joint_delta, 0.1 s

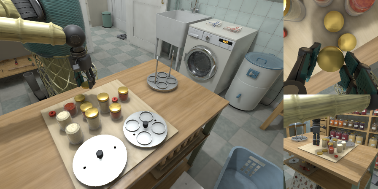R joints 115 60 60 125 95 76 -52, 601 -264 102, 1 0 -100, -92 -39 -1, 51. Torso joints 630. Base. Camera 1171 -624 565, -41 64 -65, 82 57 3

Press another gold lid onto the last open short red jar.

R511544513480512534370492 B500500500
